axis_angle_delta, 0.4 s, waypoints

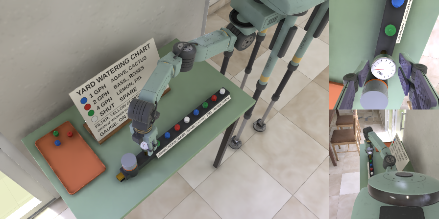R 865 230 125, 0 1 -100, -39 92 0, 50. Base. Camera 1064 680 1160, -28 -45 -85, -85 53 0

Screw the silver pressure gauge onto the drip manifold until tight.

position: 0.0 0.0 0.0; rotation: 0.07 -0.01 1.00 0.1; gripper: 0.3
base: 0.0 0.0 0.0
